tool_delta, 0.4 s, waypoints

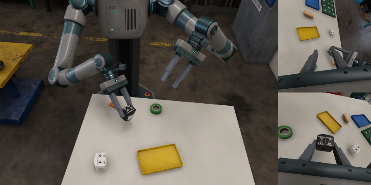R -35 789 651, 43 67 -60, -61 -27 -74, 59. L 144 614 672, -51 73 -45, -83 -56 3, 51. Camera 888, 2 71 70, 100 -3 0

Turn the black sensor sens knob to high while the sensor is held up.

R589511520494489465490 L528519575501491465488
